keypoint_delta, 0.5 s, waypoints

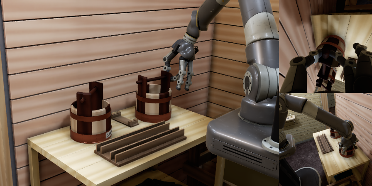R 151 447 1642, -41 91 10, 59 34 -73, 18, tips 0 -21 175, 30 95 176, 0 20 177, -30 94 176. Base. Camera 630, 1 31 95, 100 -2 0

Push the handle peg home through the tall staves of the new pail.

R504501503497498503502501496t500498500i500500500m500502500r500500500 B500500500
